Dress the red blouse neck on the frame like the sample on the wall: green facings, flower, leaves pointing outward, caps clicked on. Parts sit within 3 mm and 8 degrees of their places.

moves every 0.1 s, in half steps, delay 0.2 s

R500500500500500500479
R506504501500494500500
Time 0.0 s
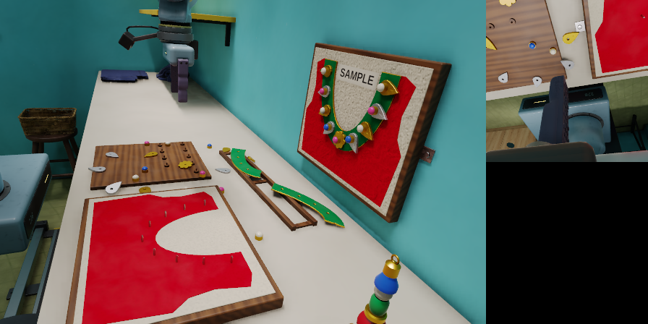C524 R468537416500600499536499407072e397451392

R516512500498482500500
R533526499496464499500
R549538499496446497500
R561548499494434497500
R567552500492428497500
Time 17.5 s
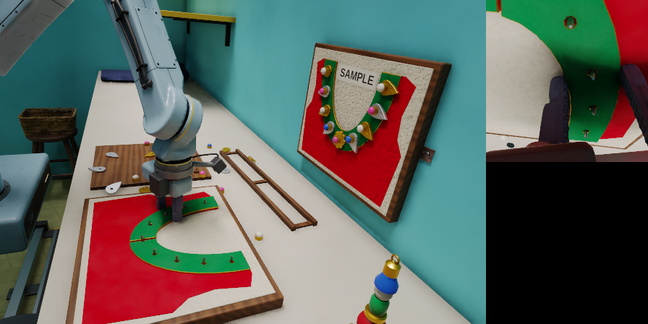C524 R474589377501600500426501567042e432473405

R500500500500500500510
R500500500500500500505
hold
hold
hold
hold
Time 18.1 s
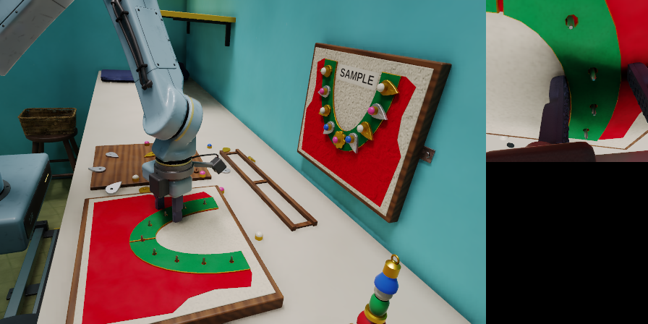C524 R474589377501600500426501567047e432473405

R500494500
R500486502
R500478512
R500472528502498498500
R498476556503492496500
R496486580503490496500
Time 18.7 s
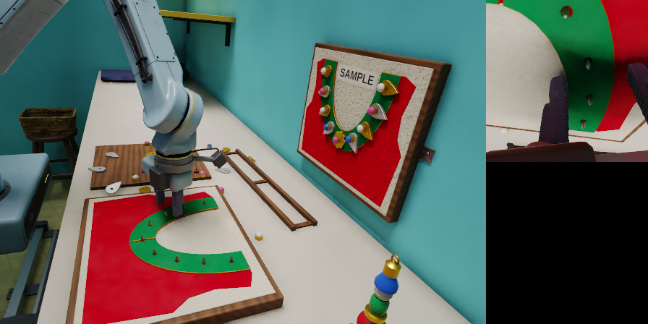C524 R475585380502600501426501567047e429471407

R498494597505490497500
R495498602505490497500
R495500604503488494500
R497500605503488494500
R497500605505490495500
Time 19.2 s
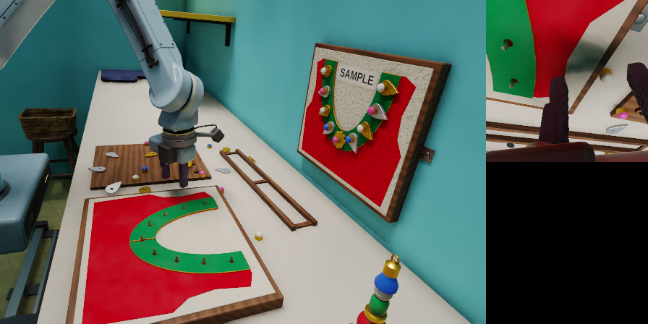C524 R473583405505600504420502559047e421468418

R495500604505490495500
R495500604505488495500
R497502601503488494500
R498510585503490496500
R499516564503494496500
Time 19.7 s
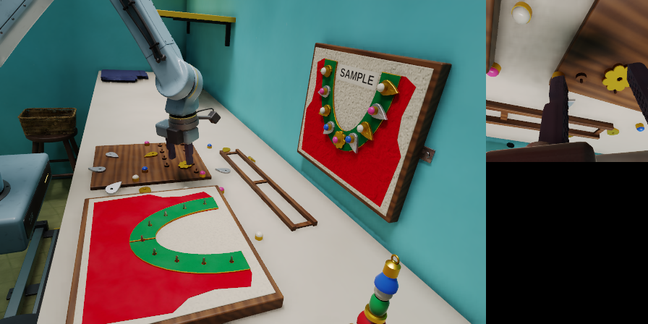C524 R472583433510599508414504551047e414470430

R501518536
R500516516
R501510504500498500500
R500502500
hold
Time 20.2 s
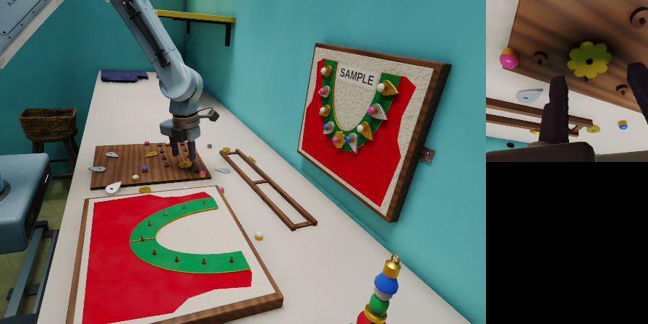C524 R472587443511599509413505548047e415473435

hold
R502512500
R504524501498500500500
R504526501
R500520500
R500512498
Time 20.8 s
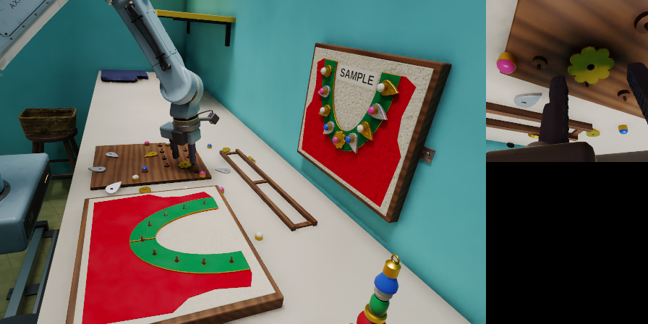C524 R473591443511599508412506548047e417475436

hold
R500500500
R500498502500500500487
hold
R500500500
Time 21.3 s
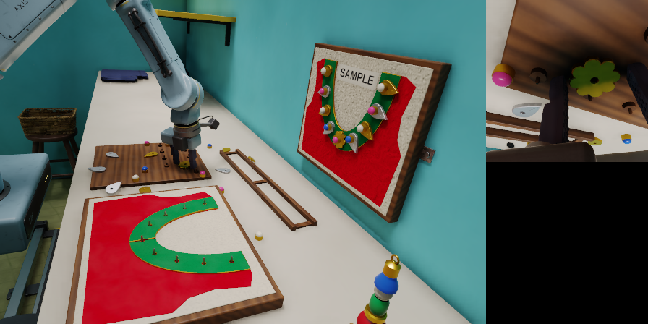C524 R473593443511599508412506548046e418476436

hold
hold
hold
R500500500500500500490
hold
hold
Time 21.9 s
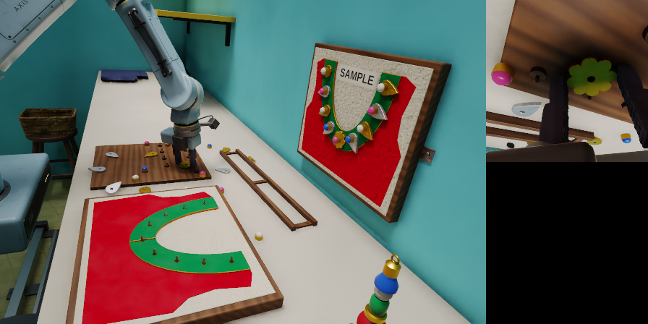C524 R473592443511599508412506548039e418476436

hold
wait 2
R500494500
R498484500
R497470493
R497462479
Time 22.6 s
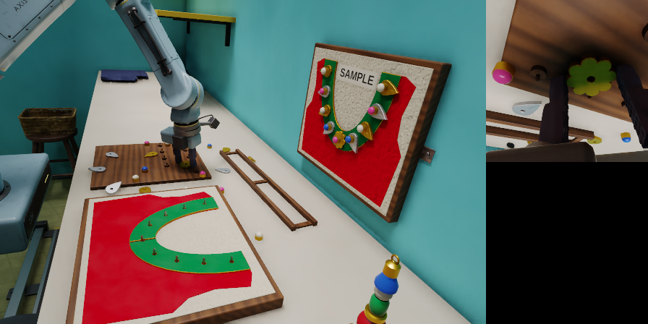C524 R473591443511599509412506548039e417475436

R497466453498500502500
R494478428497498504500
R496490406495496503500
R495496394495496503500
R494500390495498505500e523486437
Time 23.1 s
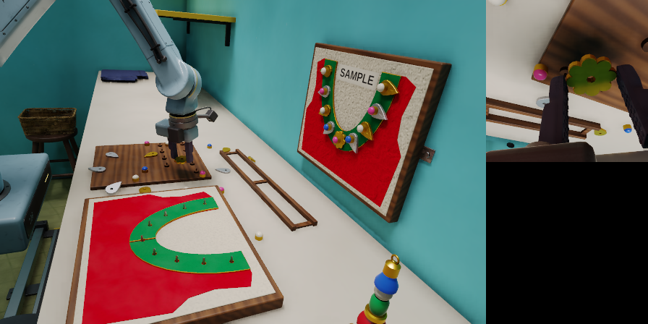C524 R472584428509599507411505546039e415469427

R494500390497498506500e524490435
R494500388497496504500
R494500390495496503500
R496500390495498503500
R496502390495498505500
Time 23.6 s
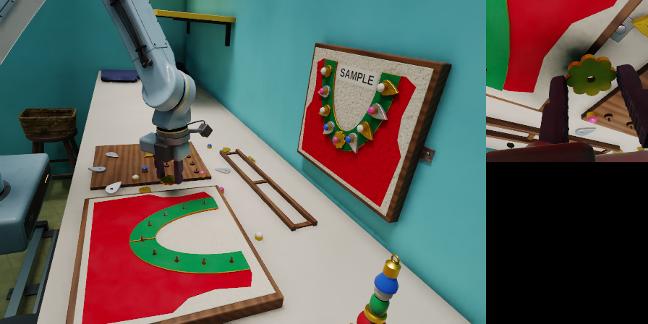C524 R470584398505600504410503543039e421466410

R494500390495496505500
R494500390495496503500
R495500394495498503500
R498502405497498504500
R498502433497498504500
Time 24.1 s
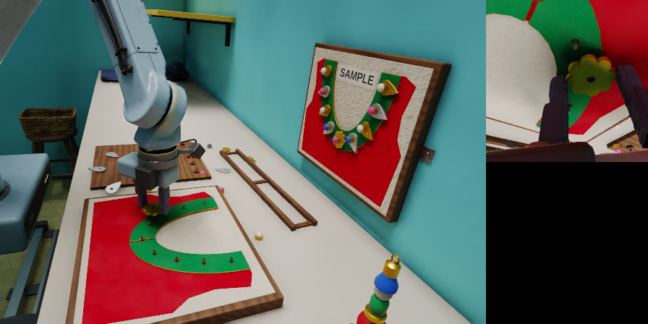C524 R468584368501600500409501541039e426467396

R498504457
R499502482
hold
hold
hold
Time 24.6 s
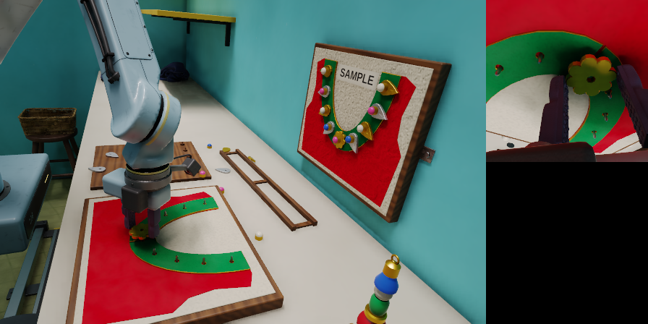C524 R468584358499600499408500540039e429468390

hold
R500504500
R500508500500498502500
R500510500
R500510500500500500500
R500512500
R500512500
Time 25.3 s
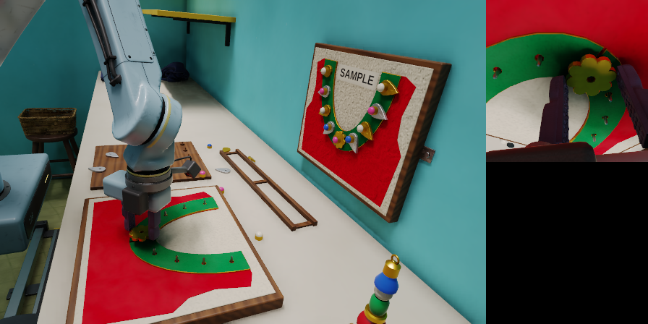C524 R468586358498600499408499539039e430469390

R500510500
R500508500
hold
hold
hold
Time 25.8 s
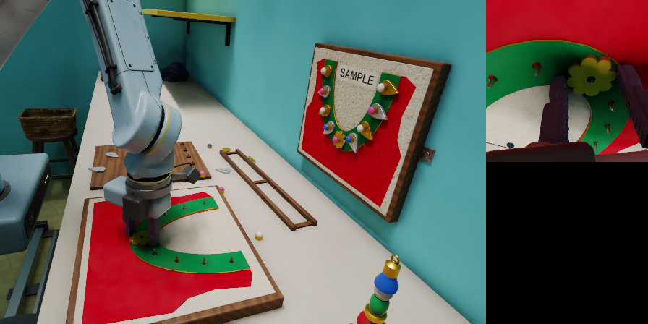C524 R468589358499600499408499540039e432471389

R500500500500500500510
R500500500500500500506
hold
hold
hold
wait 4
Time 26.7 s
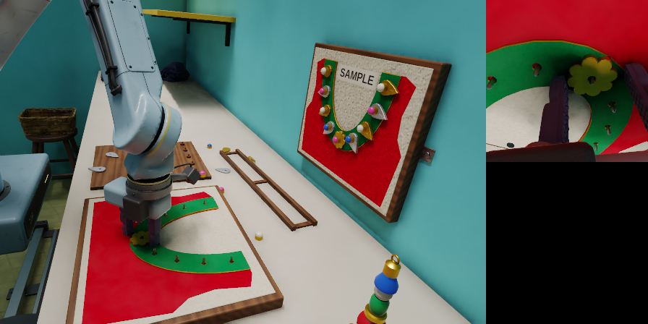C524 R468589358499600499408499539045e432471389

hold
R500494500
R500486502500498500506
R504474511500494500500
R511468524498488500500
R519472547498476502500
R526484571496464501500
R533492590495456503500
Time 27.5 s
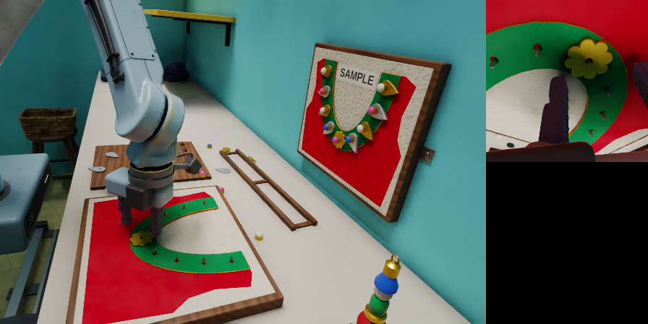C524 R469583361499600498406499533051e428468394

R534498598495452503500
R538502599495450503500
R536502598497450504500
R538500601497448504500
R536500600497450506500
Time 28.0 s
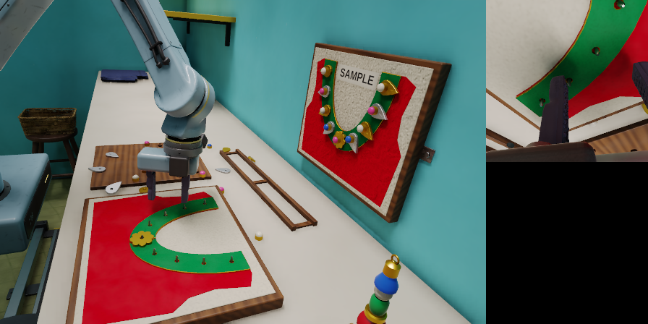C524 R479581386497600494400497491051e427470407

R536500600497452506500
R536502598497450506500
R536500598497450506500
R536500600497450506500
R538500601497450506500
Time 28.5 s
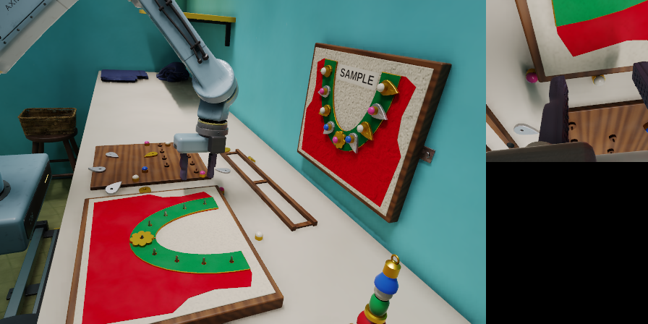C524 R489582413496599489416491446051e430476419

R538500599497450508500
R538500599499450508500
R536500598499452508500
R536500596499452508500
R536502598499452510500
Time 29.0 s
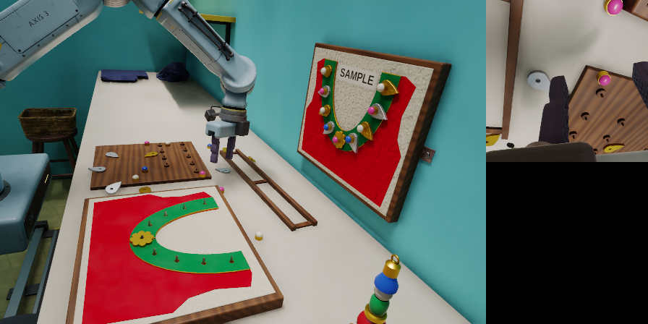C524 R499582440495599485451484415051e435488430

R533502590499456510500
R532500584499458508500
R530502573499464506500
R525506560499470506500
R523508550501474504500
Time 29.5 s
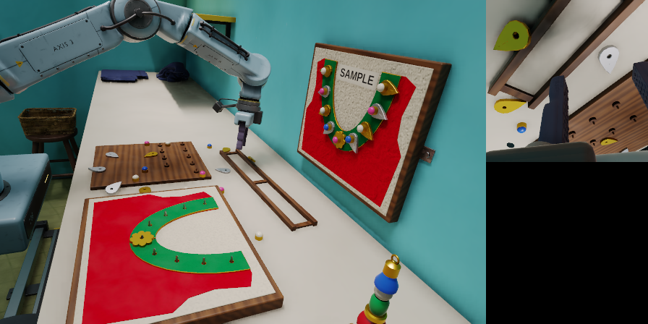C524 R508582465493598480491479403051e443508439

R520514541501478504500
R516528529499484504500
R514538516500490502500
R510532503
R506522499
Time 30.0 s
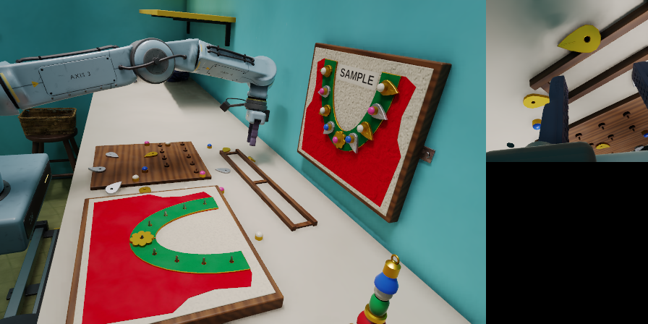C524 R512587476493597478512479403051e448532443

hold
hold
hold
hold
R502508500500500498500
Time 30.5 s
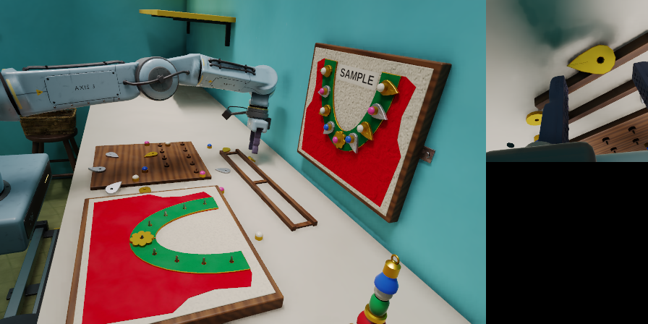C524 R513590476493597478513479403051e449535443

R504516501501498496500
R504522501
R502522498502500498500
R501518496
R501510496
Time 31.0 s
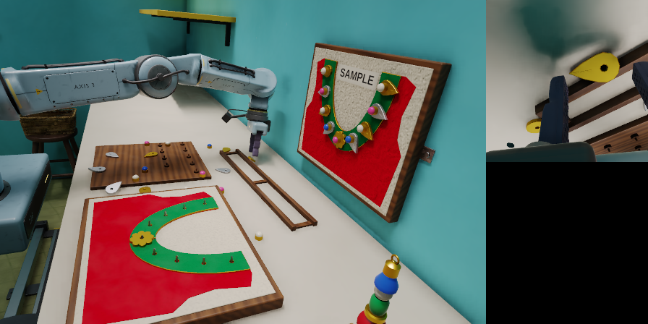C524 R514594476495598478513479403051e448534443

hold
R500504498
R500500500498500500489
R500500500
hold
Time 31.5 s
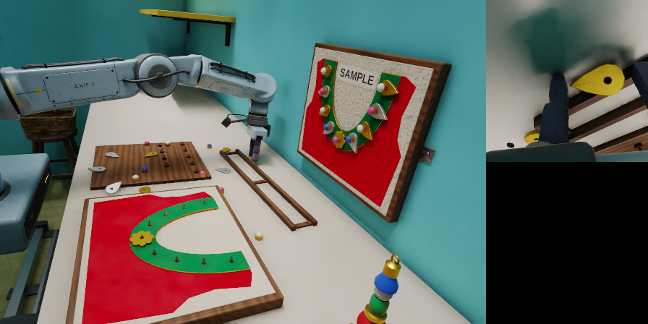C524 R514596475495598479513480403051e448533443

R500500500502500500492
hold
R500500500500500500500
R500500500500500500504
hold
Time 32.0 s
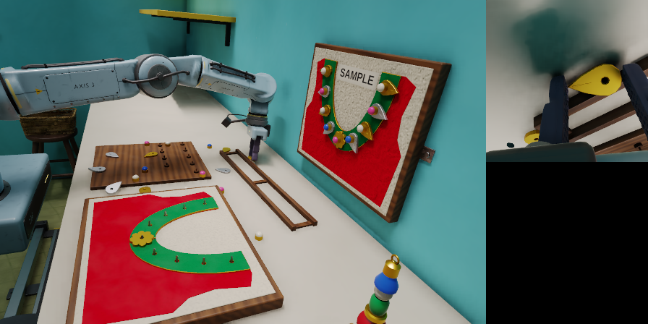C524 R514596475495598479513480403043e448533443

hold
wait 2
R500492502
R500482502
R497464504
R494452501500498498500
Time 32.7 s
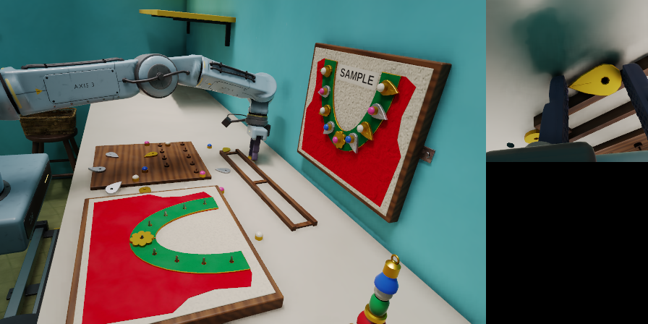C524 R514595476495598479513480403043e448533443

R489460490503496496500
R485474478503496496500
R486482472505498497500
R485484465505496495500
R480490455507494491500
